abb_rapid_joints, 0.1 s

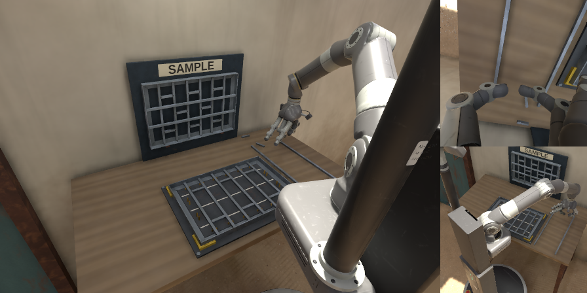R joints 29 56 25 76 -43 63 -133, 703 -150 98, -1 1 -100, -47 88 1, 18, tips 0 -22 158, 30 125 157, 0 19 160, -30 124 158. Torso joints 808. Base. Camera -252 418 680, 83 -19 -53, -21 -98 3
MoveAbsJ [28.6,56.2,25.4,75.9,-43.0,63.5,-133.0], vmax, fine, tool0;
g_MoveTo 18.2;
Set_thumb [0.0,-22.1,158.3];
Set_index [30.3,124.9,156.8];
Set_middle [0.0,19.4,160.2];
Set_ring [-30.3,123.7,157.9];
Set_torso [807.9];
Set_base [0.0,0.0,0.0];

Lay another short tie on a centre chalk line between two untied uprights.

MoveAbsJ [24.1,61.2,26.8,66.5,-43.8,70.5,-139.7], vmax, fine, tool0;
g_MoveTo 18.9;
Set_thumb [0.0,-22.0,158.3];
Set_index [30.3,125.4,156.8];
Set_middle [0.0,19.6,160.4];
Set_ring [-30.3,125.2,157.2];
